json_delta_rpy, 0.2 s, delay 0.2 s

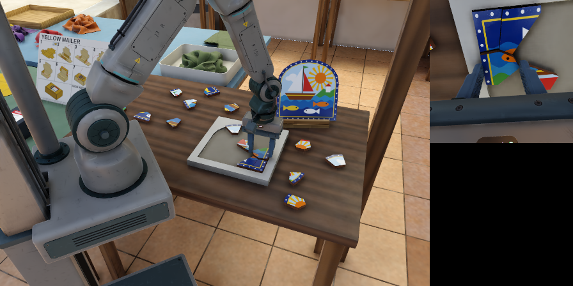R 492 17 41, 0 0 -100, -68 73 0, 52. Base. Camera 65 -648 690, 30 73 -62, 91 -41 -3

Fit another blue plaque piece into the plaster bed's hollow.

{"arm": {"grip": 0.61}}
